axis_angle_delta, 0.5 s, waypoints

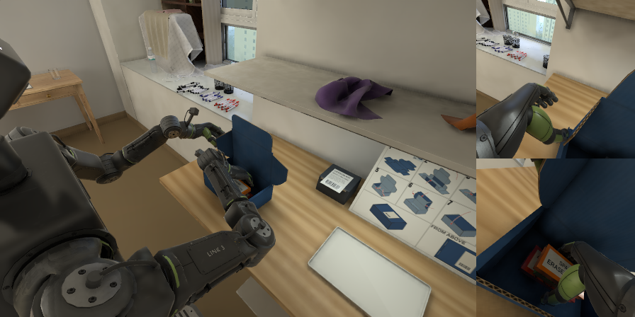R 531 44 886, 0 -8 -100, 100 -6 1, 84, tips 15 -3 125, 21 97 125, 4 96 125, -12 96 122, -28 97 106. L 596 197 1009, 48 -59 -66, -79 -61 -3, 60, tips 15 -9 125, 21 -84 126, 4 -84 125, -13 -85 121, -28 -87 109. Base. Camera 102 -405 1518, 55 56 -61, 72 -70 1

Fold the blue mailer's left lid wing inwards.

right position: -0.2 -0.2 -0.9; rotation: -0.52 0.82 -0.22 0.6; gripper: 8.2; thumb: 0.3 0.2 0.1; index: 0.1 0.1 -0.1; middle: 0.0 0.0 0.0; ring: 0.0 0.0 0.0; little: 0.0 0.0 0.0
left position: 0.8 -3.8 1.3; rotation: -0.08 -0.08 -0.99 38.1; gripper: 6.4; thumb: 0.0 0.3 0.0; index: 0.0 0.0 0.0; middle: 0.0 0.0 0.0; ring: 0.0 0.0 0.0; little: 0.0 0.1 0.0
base: 0.0 0.0 0.0
